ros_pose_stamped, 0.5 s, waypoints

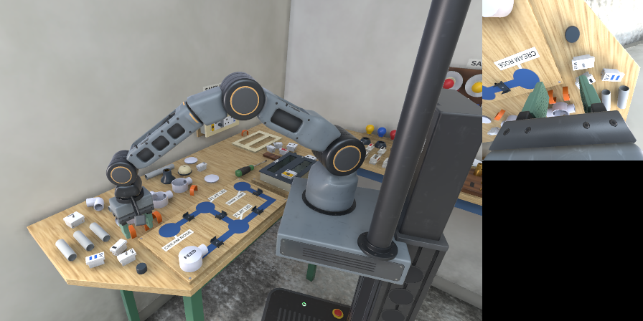R 561 257 99, 0 -1 -100, 51 86 -1, 54. Base. Camera 100 751 626, 27 -84 -46, -95 -30 0
pose: {position: {x: 0.5613, y: 0.2566, z: 0.0989}, orientation: {x: 0.266, y: 0.964, z: -0.004, w: 0.003}}
gripper: {position: 0.0536}
base: {forward: 0.0000, left: 0.0000, turn_left: 0.000}

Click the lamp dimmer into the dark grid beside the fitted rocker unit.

pose: {position: {x: 0.5749, y: 0.3011, z: 0.0627}, orientation: {x: 0.267, y: 0.964, z: -0.001, w: 0.003}}
